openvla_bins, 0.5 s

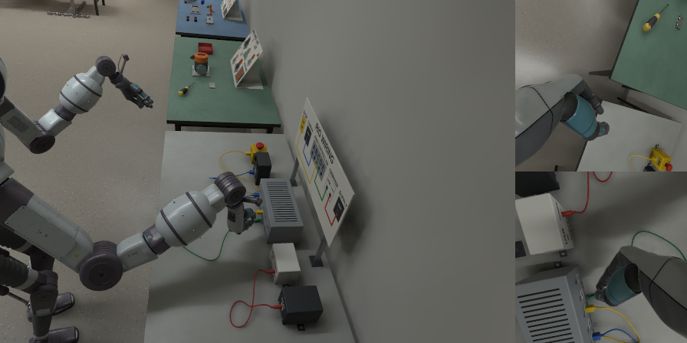R -25 185 1308, 43 8 90, -41 90 12, 0, tips 22 47 153, 25 66 156, 9 54 93. L -537 -339 1685, 83 54 12, 34 -33 -88, 10, tips 22 -36 153, 23 -80 155, 9 -54 93. Base. Camera 1885, 14 -75 -65

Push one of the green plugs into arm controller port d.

108 111 90 69 101 96 0 128 131 127 128 126 127 128 128 125 128 128 128 128 128 128 23 128 128 128 128 128 128 128 128 128 128 128 128
